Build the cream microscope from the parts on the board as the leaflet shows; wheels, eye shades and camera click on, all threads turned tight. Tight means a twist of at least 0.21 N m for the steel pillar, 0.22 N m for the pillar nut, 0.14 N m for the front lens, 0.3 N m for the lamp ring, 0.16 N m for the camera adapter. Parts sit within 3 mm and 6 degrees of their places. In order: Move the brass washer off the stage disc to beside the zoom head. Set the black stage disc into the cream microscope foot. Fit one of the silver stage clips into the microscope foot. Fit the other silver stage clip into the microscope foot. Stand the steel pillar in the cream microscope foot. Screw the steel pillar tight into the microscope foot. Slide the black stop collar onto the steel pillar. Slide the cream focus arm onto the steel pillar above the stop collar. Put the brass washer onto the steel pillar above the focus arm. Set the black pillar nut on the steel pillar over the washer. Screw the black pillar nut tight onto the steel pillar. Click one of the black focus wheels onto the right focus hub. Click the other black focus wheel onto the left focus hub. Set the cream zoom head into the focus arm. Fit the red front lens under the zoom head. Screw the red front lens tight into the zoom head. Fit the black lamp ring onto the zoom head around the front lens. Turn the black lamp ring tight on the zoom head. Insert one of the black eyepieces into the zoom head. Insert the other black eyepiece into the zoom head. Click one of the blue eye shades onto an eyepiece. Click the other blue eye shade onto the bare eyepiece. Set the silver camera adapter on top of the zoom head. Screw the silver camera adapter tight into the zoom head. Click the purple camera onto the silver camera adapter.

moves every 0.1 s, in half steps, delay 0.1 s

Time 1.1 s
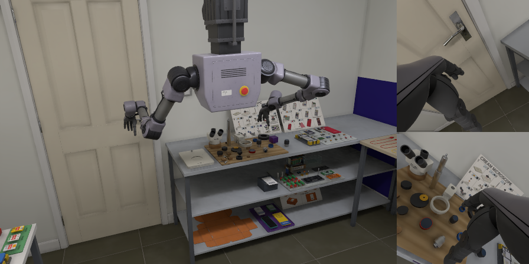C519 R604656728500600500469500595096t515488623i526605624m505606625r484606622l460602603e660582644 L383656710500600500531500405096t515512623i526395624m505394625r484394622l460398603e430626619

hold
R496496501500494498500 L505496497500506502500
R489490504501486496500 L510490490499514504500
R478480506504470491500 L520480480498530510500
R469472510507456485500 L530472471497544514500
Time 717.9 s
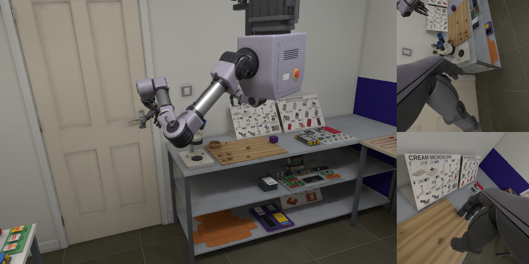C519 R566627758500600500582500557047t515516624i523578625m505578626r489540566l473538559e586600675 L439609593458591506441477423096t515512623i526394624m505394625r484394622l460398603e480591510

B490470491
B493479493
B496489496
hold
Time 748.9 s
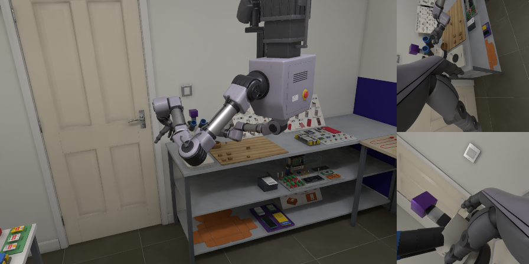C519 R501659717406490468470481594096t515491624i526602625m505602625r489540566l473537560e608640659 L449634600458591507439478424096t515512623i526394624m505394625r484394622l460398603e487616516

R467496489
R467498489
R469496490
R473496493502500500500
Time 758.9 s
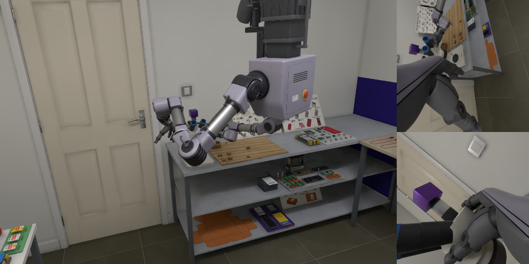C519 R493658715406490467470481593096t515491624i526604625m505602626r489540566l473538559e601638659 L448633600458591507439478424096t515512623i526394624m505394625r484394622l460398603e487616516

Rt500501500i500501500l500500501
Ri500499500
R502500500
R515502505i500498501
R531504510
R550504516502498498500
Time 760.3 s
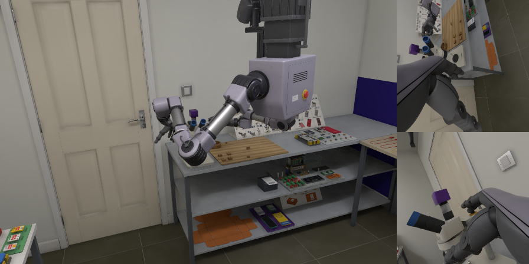C519 R522652721422535448438450560096t515492624i526602625m505602626r489540566l473538560e626636672 L448633600458591507439478424096t515512623i526394624m505394625r484394622l460398603e487616516

R556472505551472478500
R558472504552470476500
R556470503552470476500
R555472503552470476500
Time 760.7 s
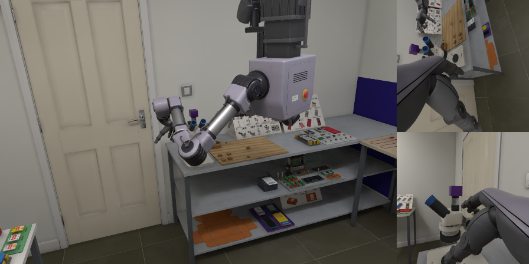C519 R536648722442567454419446523096t515492624i526602625m505602626r489540566l473538560e634631678 L448633600458591507439478424096t515512623i526394624m505394625r484394622l460398603e487616516

R555474501552472476500
R557474501552472476500
R557474499552470476500
R555476499550470475500
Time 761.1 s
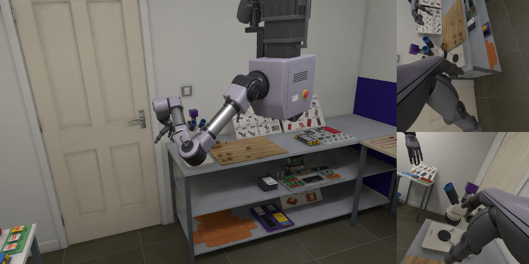C519 R549643724464591477409460485096t515492624i526602625m505602626r489540566l473538560e641626683 L448633600458591507439478424096t515512623i526394624m505394625r484394622l460398603e487616516

R555478499550470475500
R557478499552472476500
R560478498552472476500
R558480497550470475500
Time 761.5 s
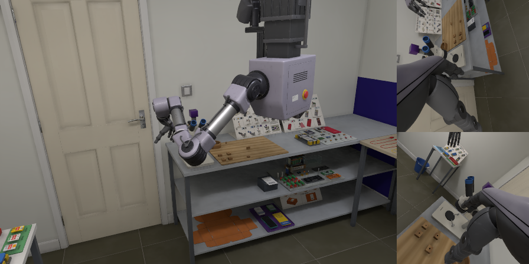C519 R564637725485598514412493452096t515492624i526602625m505602626r489540566l473538560e648622685 L448633600458591507439478424096t515512623i526394624m505394625r484394622l460398603e487616516

R553482499550472475500
R543486498540478482500
R529490498525486487500
R514494501512492492500
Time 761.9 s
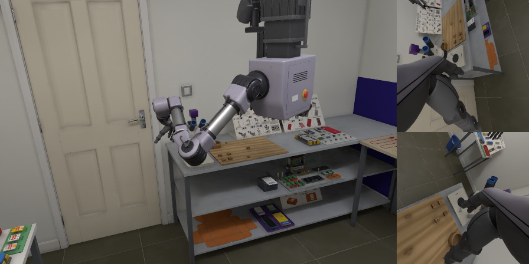C519 R574634726493592539422519441096t515492624i526602625m505602626r489540566l473538560e654620684 L449633600458591507439478424096t515512623i526394624m505394625r484394622l460398603e487616516

hold
R502500500500500500500
hold
hold
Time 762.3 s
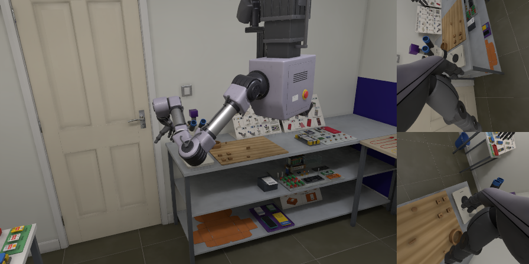C519 R575633726494590542424523440096t515492624i526602625m505602626r489540566l473538560e654620684 L448633600458591507439478424096t515512623i526394624m505394625r484394622l460398603e487616516

R498502500
hold
R500500500
hold
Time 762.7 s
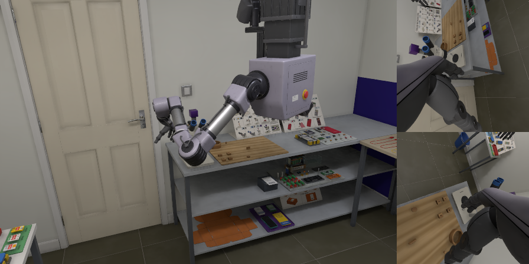C519 R575634726494591542424523440096t515492624i526602625m505602626r489540566l473538560e654620684 L448633600458591507439478424096t515512623i526394624m505394625r484394622l460398603e487616516

hold
hold
hold
hold
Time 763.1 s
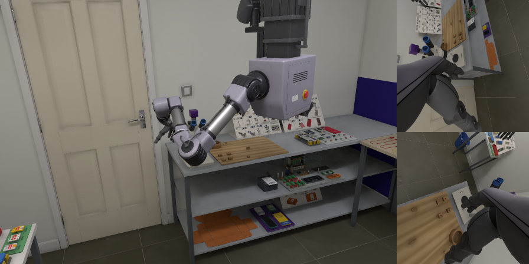C519 R575634726494591542424523440096t515492624i526602625m505602626r489540566l473538560e654620684 L448633600458591507439478424096t515512623i526394624m505394625r484394622l460398603e487616516

hold
hold
hold
hold
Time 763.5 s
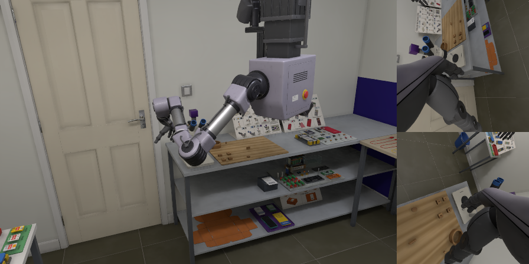C519 R575634726494591542424523440096t515492624i526602625m505602626r489540566l473538560e654620684 L448633600458591507439478424096t515512623i526394624m505394625r484394622l460398603e487616516

hold
hold
hold
hold
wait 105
done
